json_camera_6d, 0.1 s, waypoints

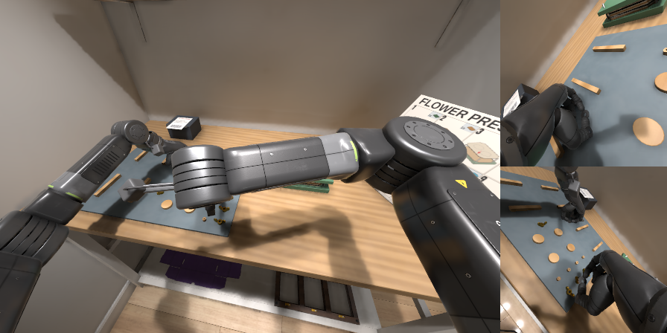R -94 94 419, 0 75 66, -17 -65 74, 5, tips 18 32 106, 18 59 108, 6 45 65, -10 42 58, -22 41 52. L -259 3 655, 1 75 66, -64 51 -57, 6, tips 18 -32 107, 19 -60 108, 6 -44 67, -10 -40 59, -21 -40 54. Base. Head 0 30. Camera 433, 0 -76 -65
{"right": {"position": [-0.094, 0.094, 0.419], "rotation": [-0.986, 0.108, -0.128, -0.167, -0.655, 0.737], "gripper": 0.005, "thumb": [0.018, 0.032, 0.106], "index": [0.018, 0.059, 0.108], "middle": [0.006, 0.045, 0.065], "ring": [-0.010, 0.042, 0.058], "little": [-0.022, 0.041, 0.052]}, "left": {"position": [-0.259, 0.003, 0.655], "rotation": [0.765, 0.421, -0.487, -0.644, 0.512, -0.569], "gripper": 0.006, "thumb": [0.018, -0.032, 0.107], "index": [0.019, -0.060, 0.108], "middle": [0.006, -0.044, 0.067], "ring": [-0.010, -0.040, 0.059], "little": [-0.021, -0.040, 0.054]}, "base": [0.000, 0.000, 0.000], "head": [0.001, 0.517]}

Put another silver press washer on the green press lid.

{"right": {"position": [-0.094, 0.093, 0.419], "rotation": [-0.986, 0.108, -0.128, -0.167, -0.654, 0.738], "gripper": 0.000, "thumb": [0.018, 0.033, 0.105], "index": [0.018, 0.055, 0.106], "middle": [0.006, 0.045, 0.065], "ring": [-0.011, 0.042, 0.057], "little": [-0.021, 0.041, 0.052]}, "left": {"position": [-0.259, -0.018, 0.638], "rotation": [0.757, 0.424, -0.498, -0.654, 0.505, -0.563], "gripper": 0.000, "thumb": [0.018, -0.033, 0.105], "index": [0.019, -0.056, 0.106], "middle": [0.006, -0.044, 0.065], "ring": [-0.010, -0.041, 0.058], "little": [-0.021, -0.040, 0.053]}, "base": [-0.001, 0.000, 0.000], "head": [-0.003, 0.517]}
